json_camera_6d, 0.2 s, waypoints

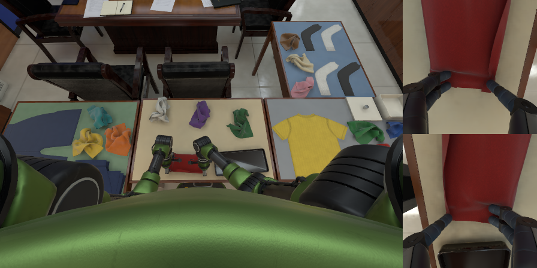R 12 197 1008, 0 35 94, -12 -93 34, 65, tips 0 -41 145, 12 41 146, -12 41 146. L -194 185 1012, 0 34 94, -10 94 -34, 63, tips 0 39 145, 12 -41 146, -12 -41 146. Base. Head 0 69. Camera 1808, 0 -36 -93
{"right": {"position": [0.012, 0.197, 1.008], "rotation": [-0.993, 0.111, -0.046, -0.120, -0.931, 0.344], "gripper": 0.065, "thumb": [0.000, -0.041, 0.145], "index": [0.012, 0.041, 0.146], "middle": [-0.012, 0.041, 0.146]}, "left": {"position": [-0.194, 0.185, 1.012], "rotation": [0.995, 0.094, -0.038, -0.101, 0.935, -0.339], "gripper": 0.063, "thumb": [0.000, 0.039, 0.145], "index": [0.012, -0.041, 0.146], "middle": [-0.012, -0.041, 0.146]}, "base": [0.000, 0.000, 0.000], "head": [0.000, 1.198]}

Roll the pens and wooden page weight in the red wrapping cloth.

{"right": {"position": [0.013, 0.204, 1.007], "rotation": [-0.993, 0.110, -0.045, -0.119, -0.925, 0.362], "gripper": 0.086, "thumb": [0.000, -0.052, 0.145], "index": [0.012, 0.053, 0.146], "middle": [-0.012, 0.052, 0.146]}, "left": {"position": [-0.195, 0.192, 1.011], "rotation": [0.995, 0.096, -0.036, -0.103, 0.928, -0.358], "gripper": 0.082, "thumb": [0.000, 0.047, 0.145], "index": [0.012, -0.054, 0.146], "middle": [-0.012, -0.050, 0.146]}, "base": [0.001, 0.001, 0.000], "head": [0.006, 1.198]}
